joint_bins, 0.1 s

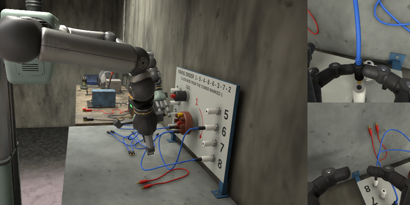R joints 93 91 -101 111 -63 12 23, 443 -427 258, 21 34 -92, -1 94 35, 24, tips 0 -22 129, 23 100 131, 0 20 130, -23 100 131. L joints 92 27 -118 70 -43 18 47, 676 133 188, 14 -35 -92, 9 93 -35, 8, tips 0 14 128, 23 -77 146, 0 -12 130, -23 -77 145. Torso joints 926. Base. Camera 224 -1206 602, 28 93 -23, 96 -27 6

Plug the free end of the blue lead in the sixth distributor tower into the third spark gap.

128 128 128 128 128 128 128 48 128 128 128 128 128 128 128 128 128 128 128 128 128 126 128 123 128 131 126 0 128 128 128 128 128 128 128 128 128 128 128 128 128 128 128 128
